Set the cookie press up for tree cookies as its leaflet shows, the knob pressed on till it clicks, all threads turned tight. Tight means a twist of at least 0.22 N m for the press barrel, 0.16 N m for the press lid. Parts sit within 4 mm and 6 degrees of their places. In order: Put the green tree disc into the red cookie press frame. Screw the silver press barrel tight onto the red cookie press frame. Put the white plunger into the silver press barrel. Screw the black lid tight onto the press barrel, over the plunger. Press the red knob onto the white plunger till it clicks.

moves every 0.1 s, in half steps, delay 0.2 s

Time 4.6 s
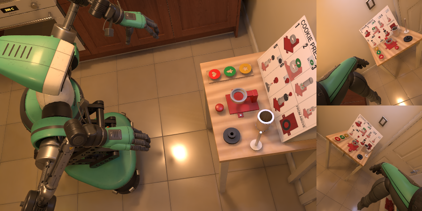C563 R437722327500600501599500514096t515488623i521606624m504606625r487607622l472604602e361725278 L446721433500600500401500486096t515512623i521394624m504394625r487393622l472396602e380709496

hold
R497490500 L497490500e514510498
R493474500501500498500e484470501 L494472498501500498500e532518494
R493456500e476448502 L494458498e539514489
R496448499e476434504 L494450498e535506481
R498454499e481436505 L496454499e531506476
R503464500e485442503 L503464500e528508476
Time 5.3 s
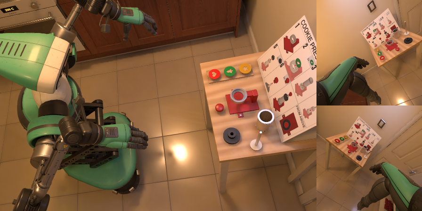C563 R436715327501600501599499514096t515488623i521606624m504606625r487607622l472604602e358718278 L445714433502600500401502486096t515512623i521394624m504394625r487393622l472396602e386711495

R507478500499500502500e488452499 L508480499499500502500e523510480
R509494502e496472499 L508498499e519518485
L504506501500500503500e510518493
R502504501 Le505510496
hold
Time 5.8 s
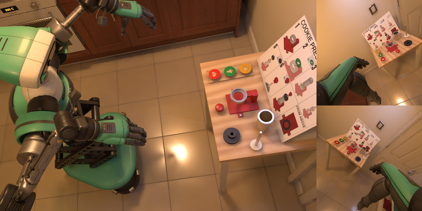C563 R437709327500600500599500514096t515488623i521606624m504606625r487607622l472604602e355704279 L445708433501600499401501486096t515512623i521394624m504394625r487393622l472396602e392713489

hold
hold
B502499500
B506498499
B510497499
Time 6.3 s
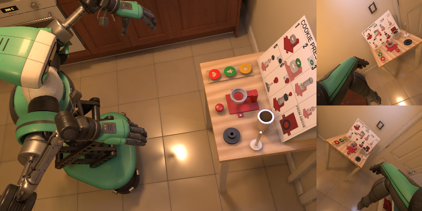C563 R437709327500600500599499514096t515488623i521606624m504606625r487607622l472604602e355705279 L445708433500600500401500486096t515512623i521394624m504394625r487393622l472396602e393714488

L506502499500500500500 B514495499
R503500500 L503500500 B518493499
B521492498
B524492498
B527491497
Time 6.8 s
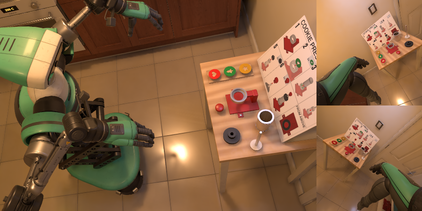C563 R445709324501600500599499513096t515488623i521606624m504606625r487607622l472604602e363705277 L454708431500600500401500487096t515512623i521394624m504394625r487393622l472396602e402714486

B530489497
B533488497
B535487497
B537486497
B539486497
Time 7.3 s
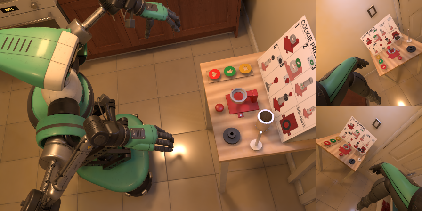C563 R460709320501600500599499512096t515488623i521606624m504606625r487607622l472604602e376705274 L470707426500600500401500488096t515512623i521394624m504394625r487393622l472396602e416714483

B541486496
B541485496
B541485496
B542485496
B542485496
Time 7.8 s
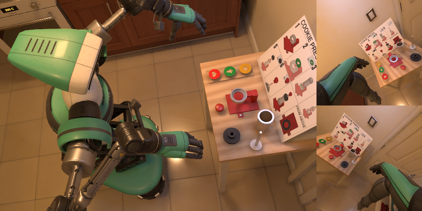C563 R482709314500600500599500511096t515488623i521606624m504606625r487607622l472604602e396705268 L493708420500600499401500489096t515512623i521394624m504394625r487393622l472396602e440714477

B541485497
B540486497
B540486496
B538486496
B536487497
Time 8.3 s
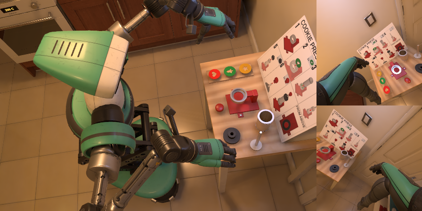C563 R506709306500600500600500510096t515488623i521606624m504606625r487607622l472604602e422705261 L519708412500600500400500490096t515512623i521394624m504394625r487393622l472396602e469714469

B533488497
B531489497
B528490497
B525491498
B521492498
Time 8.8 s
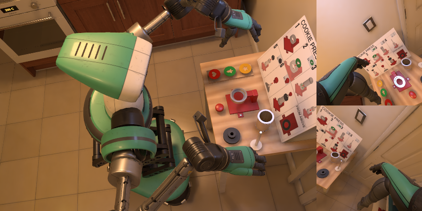C563 R523709300500600500600500508096t515488623i521606624m504606625r487607622l472604602e439705256 L538708405500600500400500492096t515512623i521394624m504394625r487393622l472396602e489714464

B518494499
B514495499
B511496499
B507497499
hold
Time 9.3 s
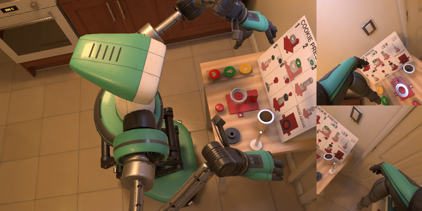C563 R532709297500600500600500508096t515488623i521606624m504606625r487607622l472604602e448705254 L548708402500600500400500492096t515512623i521394624m504394625r487393622l472396602e498714461

hold
hold
hold
hold
hold
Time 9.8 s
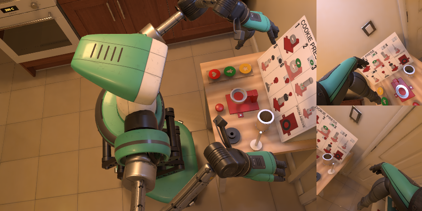C563 R533709296501600500600499508096t515488623i521606624m504606625r487607622l472604602e448705253 L548707402500600500400500492096t515512623i521394624m504394625r487393622l472396602e499714460

hold
Li501500500r500507501l500501501
Li502500500m501500500r500533498l502518507
Lm502500500r502562474l505549500
Li502500500r502556453l507563474
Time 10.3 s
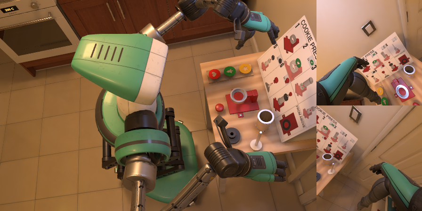C563 R533709296500600500600499508096t515488623i521606624m504606625r487607622l472604602e448705253 L548708402500600500400500492096t515512623i522394624m504394625r488397622l472397603e499714460

Lr503533451l505545454
Lr502508471l503517458
Ll500501479
Ll501500496
L498508503500504500500t500495501i500508501m500505500r500499496l501500498
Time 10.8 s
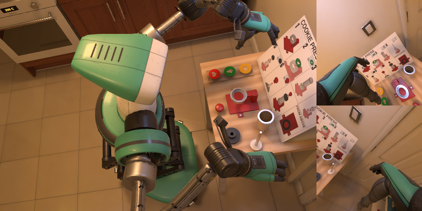C563 R533709296500600500600499508096t515488623i521606624m504606625r487607622l472604602e448705253 L548708402500600500400500492096t515512623i524395624m506394625r490461570l478461562e499714460

L493528512500510500500t500490501i500514501m500511500e488512531
L490554525500520500500t500489501i500514501m500512500l500499498e470520565
L485580539500536500500t500487500i500505500m500512500e456540587
L482602547497552500500t500495500i500504500m500505500e447570595
L478612549497564500500t500495500m500505500
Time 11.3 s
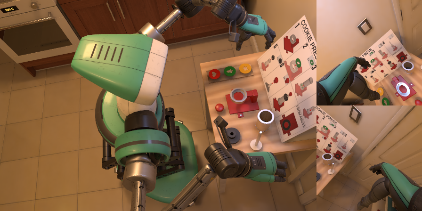C563 R533709296500600501600500508096t515488623i521606624m504606625r487607622l472604602e448705253 L547716405501600500400501504080t515502624i524409626m506405625r490460567l479461560e496717467

L479616550499570502500t500489500i500506500m500505500r500500499l500500499
L481612548498576499500t500497500i500501500m500501500l500501500
L479616547498578499500m500501500
L479616547497578500500t500504500
L480616545499574502500
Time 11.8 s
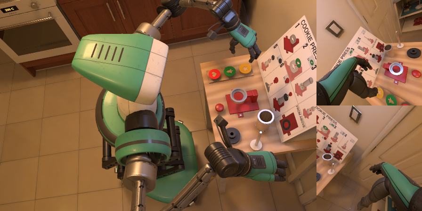C563 R533709296501600500600499508096t515488623i521606624m504606625r487607622l472604602e448705253 L541747418501600500422501562064t515491624i524413626m506412625r490460566l479461559e478738490

L481618544500568500500l500499500
L484616541498560499500
L487606533498548499500
L489586524500532500500
L492562514r500500501
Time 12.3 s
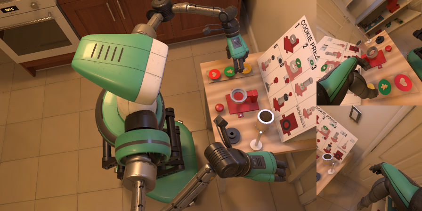C563 R533709296500600500600499508096t515488623i521606624m504606625r487607622l472604602e448705253 L536778430500600498473502596068t515494624i524412626m506412625r490460566l479461560e464750496

L497536508
L499514502501500498500
L500502500
hold
hold
